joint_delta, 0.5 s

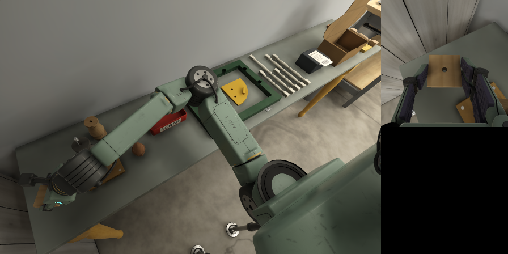R joints 1 106 -83 114 -106 63 56, 528 522 117, 28 61 -74, 91 -41 0, 57. Torso joints 618. Base. Camera 257 264 690, 43 -31 -85, -48 -87 8

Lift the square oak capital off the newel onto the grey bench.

R447460416517378507626491 B500500500
